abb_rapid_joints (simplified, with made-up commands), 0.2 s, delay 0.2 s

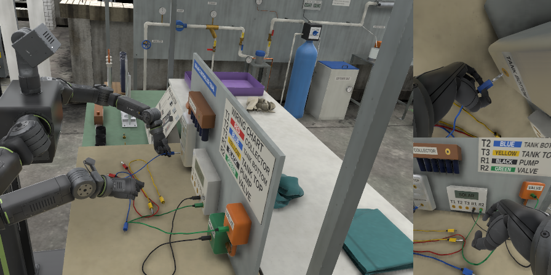R joints 113 122 -115 142 -98 34 -137, 373 -308 190, 29 60 -74, 96 -20 21, 15, tips 14 20 91, 14 59 91, 6 36 62, -8 34 55, -18 33 50. L joints 62 48 -74 97 -102 53 -36, 570 108 61, 29 -89 -35, -12 -40 91, 3, tips 16 -27 90, 16 -49 92, 6 -38 53, -9 -36 47, -18 -36 43. Torso joints 674. Base. Camera 317 -1246 879, 26 85 -46, 96 -25 10
T_ROB_R: MoveAbsJ [112.7,121.6,-114.7,141.7,-98.2,34.1,-137.4], v10, fine, tool0;
T_ROB_R: g_MoveTo 15.2;
T_ROB_R: Set_thumb [14.4,19.8,90.7];
T_ROB_R: Set_index [14.1,58.9,91.4];
T_ROB_R: Set_middle [5.5,36.2,62.2];
T_ROB_R: Set_ring [-8.3,34.2,55.2];
T_ROB_R: Set_little [-18.1,32.9,50.3];
T_ROB_L: MoveAbsJ [62.4,47.5,-74.4,96.8,-102.3,53.3,-35.7], v10, fine, tool0;
T_ROB_L: g_MoveTo 3.4;
T_ROB_L: Set_thumb [16.2,-27.4,90.1];
T_ROB_L: Set_index [16.4,-49.3,91.6];
T_ROB_L: Set_middle [5.5,-37.5,52.6];
T_ROB_L: Set_ring [-8.9,-36.1,46.7];
T_ROB_L: Set_little [-18.4,-35.5,42.9];
Set_torso [673.6];
Set_base [0.0,0.0,0.0];

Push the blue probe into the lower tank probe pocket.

T_ROB_R: g_MoveTo 14.9;
T_ROB_R: Set_thumb [14.5,19.5,90.8];
T_ROB_R: Set_index [13.6,59.4,91.6];
T_ROB_R: Set_middle [5.6,36.2,61.5];
T_ROB_R: Set_ring [-8.3,34.2,55.3];
T_ROB_R: Set_little [-17.9,32.9,50.4];
T_ROB_L: MoveAbsJ [62.7,46.2,-74.2,94.0,-101.3,53.3,-37.8], v60, fine, tool0;
T_ROB_L: g_MoveTo 0.0;
T_ROB_L: Set_thumb [17.5,-35.2,86.8];
T_ROB_L: Set_index [16.4,-41.5,87.0];
T_ROB_L: Set_middle [5.5,-37.5,52.5];
T_ROB_L: Set_ring [-9.1,-36.3,46.4];
T_ROB_L: Set_little [-18.0,-35.6,43.1];
Set_base [0.1,0.1,0.0];
